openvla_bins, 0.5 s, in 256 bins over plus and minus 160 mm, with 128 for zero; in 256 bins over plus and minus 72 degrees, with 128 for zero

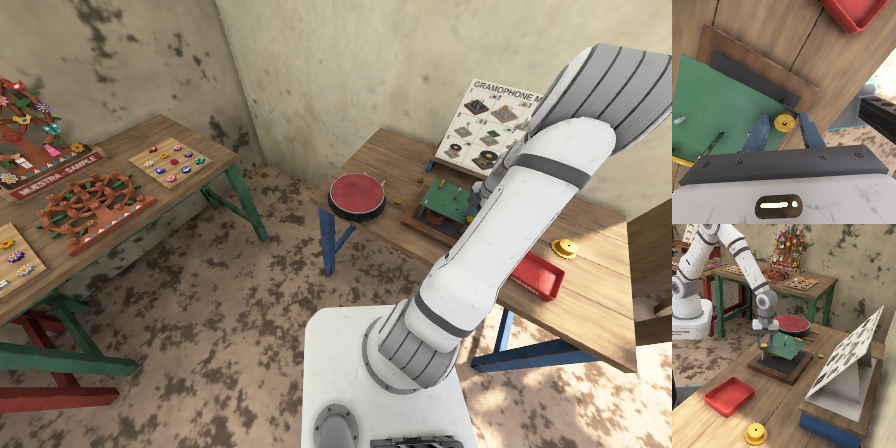R 455 -18 770, 0 59 81, -1 81 -59, 42. Base. Camera 741, 0 -58 -81

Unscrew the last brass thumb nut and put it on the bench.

128 128 128 128 128 128 0 128 128 128
